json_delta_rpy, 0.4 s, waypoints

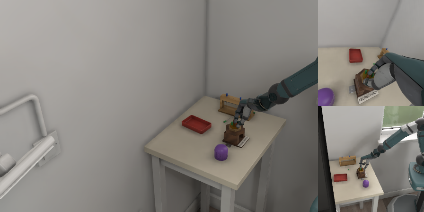R 567 69 92, 18 38 -91, 91 -42 0, 6, tips 15 32 124, 15 62 125, 6 44 75. Camera -292 991 923, 72 -46 -51, -56 -82 -5

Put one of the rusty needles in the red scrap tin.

{"arm": {"rotation": {"roll": -0.1, "pitch": 0.0, "yaw": -0.1}, "grip": 0.00, "thumb": {"thumb_x": 0.1, "thumb_y": 7.0, "thumb_z": 0.1}, "index": {"index_x": 0.7, "index_y": -6.5, "index_z": 0.1}, "middle": {"middle_x": 0.0, "middle_y": -0.1, "middle_z": 0.0}}}
